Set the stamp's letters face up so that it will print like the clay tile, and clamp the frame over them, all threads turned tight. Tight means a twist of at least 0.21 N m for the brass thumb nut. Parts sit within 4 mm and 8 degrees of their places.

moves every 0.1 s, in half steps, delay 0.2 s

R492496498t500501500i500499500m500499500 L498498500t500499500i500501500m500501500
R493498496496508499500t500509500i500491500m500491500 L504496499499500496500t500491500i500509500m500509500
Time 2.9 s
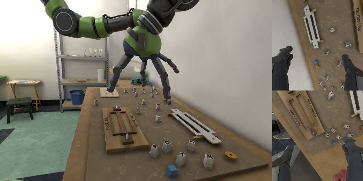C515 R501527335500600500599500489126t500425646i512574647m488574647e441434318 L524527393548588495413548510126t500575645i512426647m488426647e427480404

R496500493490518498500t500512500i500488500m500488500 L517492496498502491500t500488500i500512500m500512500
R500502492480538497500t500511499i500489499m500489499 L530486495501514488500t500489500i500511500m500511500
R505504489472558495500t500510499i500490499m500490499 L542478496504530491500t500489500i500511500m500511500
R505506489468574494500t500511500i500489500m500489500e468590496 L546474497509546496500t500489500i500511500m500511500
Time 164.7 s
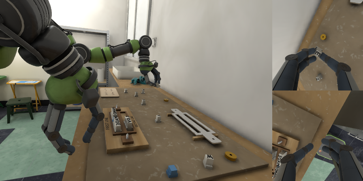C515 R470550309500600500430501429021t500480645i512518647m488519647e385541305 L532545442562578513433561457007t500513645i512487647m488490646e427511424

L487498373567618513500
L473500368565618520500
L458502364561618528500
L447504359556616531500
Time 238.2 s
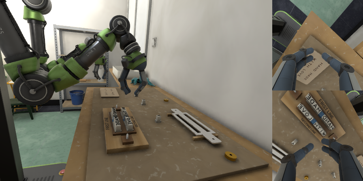C515 R499536378498600501409498541020t500481645i512518646m488518646e423535359 L438550490501600499565500576021t500520646i512481647m488482647e358541450

R527446490498520500500
R507472496
R500486498
R498494500500502500500
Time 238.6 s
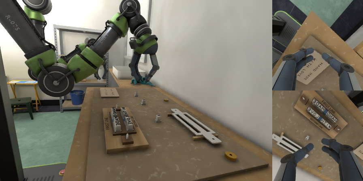C515 R506525377500600500415500553020t500481645i512519646m488518646e434530363 L438550490501600499565500576021t500520646i512481647m488482647e358541450

hold
hold
hold
B500493500
B500481500
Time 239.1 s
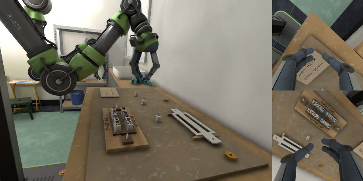C515 R506524377500600500416500554020t500481645i512519646m488518646e434529363 L438550490501600499565500576021t500520646i512481647m488482647e358541450

B500467500
B500455500
B500446500
B500441500
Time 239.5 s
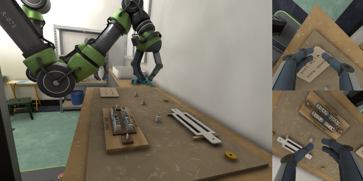C515 R509524365500600500416500554020t500481645i512519646m488518646e438529350 L441550478501600499565500576021t500520646i512481647m488482647e362541438

B500439500
B500440501
B500444501
B500451500
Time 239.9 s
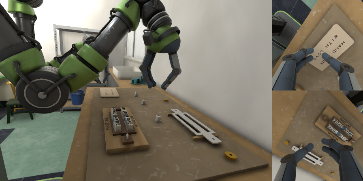C515 R516524338500600500416500554020t500481645i512519646m488518646e445529325 L448550452501600499565500576021t500520646i512481647m488482647e369541412

B500460500
R497498503 B500471500
B500485500
hold
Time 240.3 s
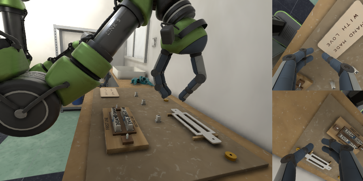C515 R522525320500600501416500554020t500481645i512519646m488518646e450529307 L453550434500600500565500576021t500520646i512481647m488482647e373541395

hold
hold
hold
hold
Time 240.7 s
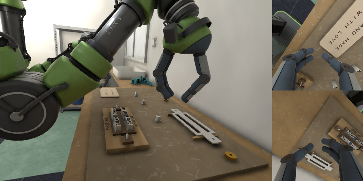C515 R521524321500600500415500553020t500481645i512519646m488518646e450529307 L453551435501600499565500576021t500520646i512481647m488482647e374541394

hold
hold
hold
hold
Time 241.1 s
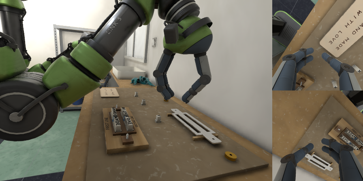C515 R522524320500600500416500554020t500481645i512519646m488518646e450529306 L453550434501600500565500576021t500520646i512481647m488482647e374541394

L510500494500502500500
L523498483500504500500t500504500i500497500m500496500
L547500469500508500500t500512500i500488500m500488500
L569500455500512500500t500520500i500480500m500480500
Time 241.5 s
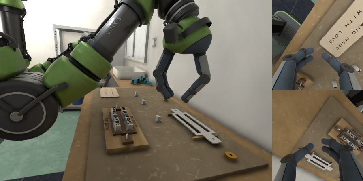C515 R521524320500600500416500554020t500481645i512519646m488518646e450529306 L455550433500600499565500576022t500520646i512481647m488481647e375541394

L588500446500516500500t500525500i500475500m500475500
L598500438500516500500t500526499i500473499m500473499
L603500433500518500500t500519499m500481499
L606500432500518498500
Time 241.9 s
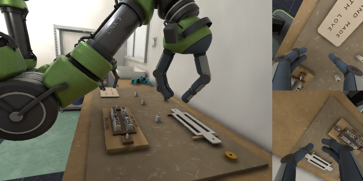C515 R522524320500600500416500554020t500481645i512519646m488518646e450529306 L468551425500600500571500570074t500547646i512455648m488455647e384541397

L605498434500518498500t500504500
L605498434499518498500m500498500
L605498434498518500500
L608500432498518500500
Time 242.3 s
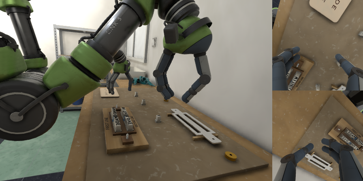C515 R522524320500600500416500554020t500481645i512519646m488518646e450529306 L486551414500600500578500563095t500557645i512445646m488445646e398539397

L608500432500518498500
L606500432500518498500
L605500434500518498500
L605500434499518498500
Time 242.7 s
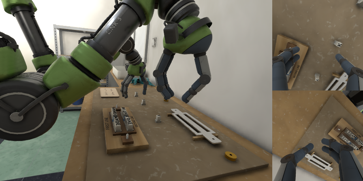C515 R522524320500600500416500554020t500481645i512519646m488518646e450529306 L504551403500600500584500554096t500557645i512444646m488444646e413535395

L605500434499520498500
L605498434499520498500
L605498434500518498500
L605498434500518498500
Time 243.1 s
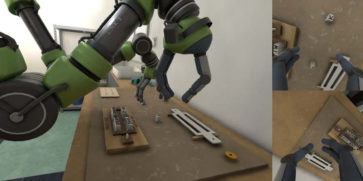C515 R522524320500600500416500554020t500481645i512519646m488518646e450529306 L522551392500600500589500545096t500557645i512444646m488444646e427528391

L605500434500518498500
L605500436500518500500
L604502438498518500500
L599504440499518498500
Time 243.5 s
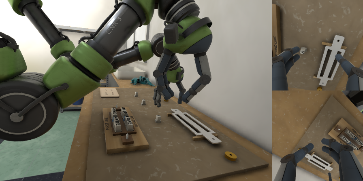C515 R522524320500600500416500554020t500481645i512519646m488518646e450529306 L540552381499600500594501535096t500557645i512444646m488444646e441517387

L581514450499514498500
L557524463500510498500
L530532479
L512532493
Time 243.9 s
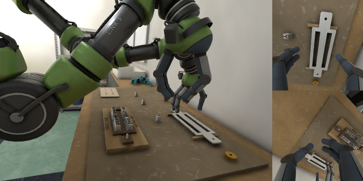C515 R522524320500600500416500554020t500481645i512519646m488518646e450529306 L555554372499600500596501527096t500557645i512444646m488444646e453503383

L502526499
L500520502
L498512501
L498506501
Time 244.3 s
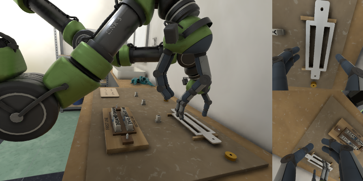C515 R522524320500600500416500554020t500481645i512519646m488518646e450529306 L557559371499600500597501526096t500557645i512444646m488444646e455500382

hold
hold
hold
hold
hold
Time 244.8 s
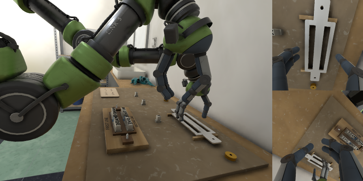C515 R522524320500600500416500554020t500481645i512519646m488518646e450529306 L557560371500600500597500526096t500557645i512444646m488444646e455501382

L498506501
L498516501499500498500
L498524501
L496528501
L496524501
L498518501
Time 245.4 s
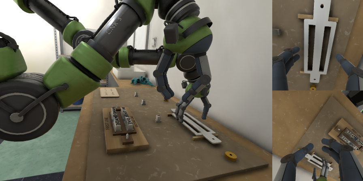C515 R522524320500600500416500554020t500481645i512519646m488518646e450529306 L557563371500600500597500526096t500557645i512444646m488444646e455501382

L498510500
hold
hold
Lt500496500i500505500m500505500
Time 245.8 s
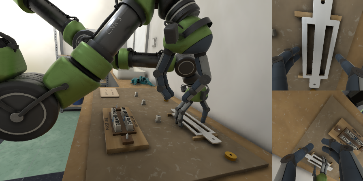C515 R522524320500600500416500554020t500481645i512519646m488518646e450529306 L557566371501600500597500526096t500557645i512444646m488444646e455500382

Lt500488500i500513500m500513500
Lt500488500i500512500
Lt500495500i500503500m500504500
Lt500492500i500506500m500506500
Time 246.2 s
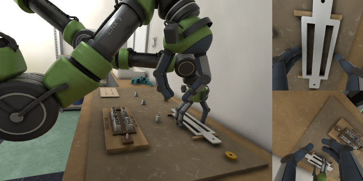C515 R522524320500600500416500554020t500481645i512519646m488518646e450529306 L557566371501600500597499526081t500550645i512452646m488452646e455500382

Lt500485499i500511500m500511500
Lt500484499i500512500m500512500
Lt500482498i500515499m500515499
Lt500482498i500516499
Lm500515499
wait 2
L496486501
L494472500
L489446501
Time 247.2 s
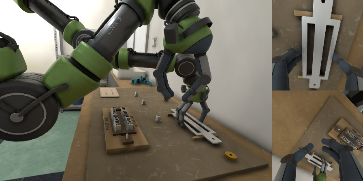C515 R522524320500600500416500554020t500481645i512519646m488518646e450529306 L557566371501600500597500526074t500546645i512454647m488454647e455501382

L482426499
L459418498
L435424494
L407448491
